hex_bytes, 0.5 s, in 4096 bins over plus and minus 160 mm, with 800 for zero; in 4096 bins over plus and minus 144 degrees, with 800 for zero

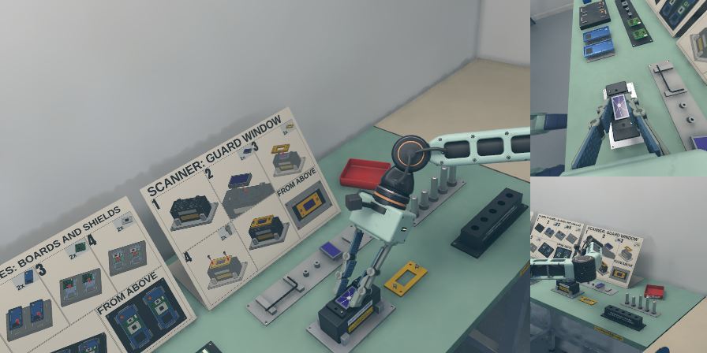R 47 705 591, -49 77 -41, -64 -1 76, 29. Camera 793, -9 57 81, 99 16 0

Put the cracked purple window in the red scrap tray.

84B87E6917E47E683FFD8
